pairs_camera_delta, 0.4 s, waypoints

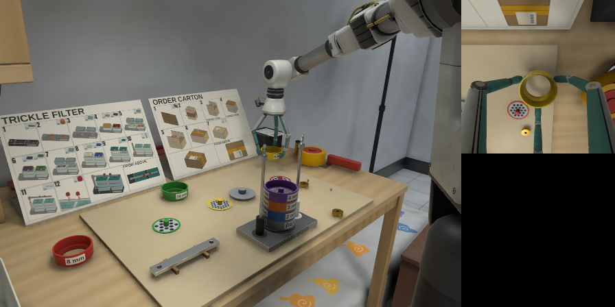R 152 -6 1243, -2 94 33, 98 -5 20, 78, tips 0 -45 199, 39 23 200, -40 23 200. Base. Camera 1301, 2 -94 -33

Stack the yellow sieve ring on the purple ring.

position x=-26 y=+3 z=-117 rotation rx=-0.3 ry=+0.0 rz=+0.0 grip=-15 thumb thumb_x=+0 thumb_y=+3 thumb_z=+0 index index_x=-4 index_y=-2 index_z=+0 middle middle_x=+5 middle_y=-2 middle_z=+0 | base forward=+0 left=+0 turn_left=+0.0
